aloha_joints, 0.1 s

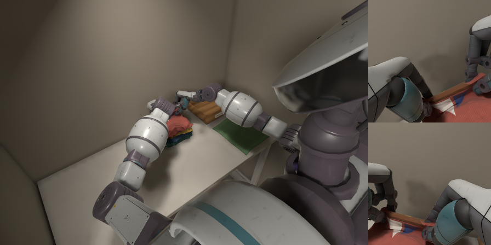R joints 38 33 -19 86 51 -46 21, 816 -260 887, 19 50 -85, 98 -7 18, 0, tips 22 43 153, 25 65 155, 9 56 79. L joints 63 9 -63 78 10 -64 62, 822 -149 888, 18 -13 -98, -98 4 -18, 0, tips 13 -51 151, 25 -69 155, 9 -56 78. Torso joints 539. Base. Camera 14 301 1701, 58 -45 -68, -62 -78 -2
[1.098, 0.161, -1.092, 1.358, 0.180, -1.117, 1.083, 0.00, 0.013, -0.051, 0.151, 0.025, -0.069, 0.155, 0.009, -0.056, 0.078, 0.661, 0.577, -0.331, 1.500, 0.896, -0.800, 0.369, 0.00, 0.022, 0.043, 0.153, 0.025, 0.065, 0.155, 0.009, 0.056, 0.079, 0.539, 0.000, 0.000, 0.000]

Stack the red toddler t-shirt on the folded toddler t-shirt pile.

[1.101, 0.155, -1.092, 1.348, 0.180, -1.113, 1.081, 0.00, 0.024, -0.071, 0.143, 0.029, -0.047, 0.145, 0.009, -0.056, 0.079, 0.666, 0.578, -0.331, 1.490, 0.905, -0.798, 0.359, 0.00, 0.024, 0.069, 0.144, 0.030, 0.038, 0.143, 0.009, 0.056, 0.079, 0.539, 0.000, 0.000, 0.000]
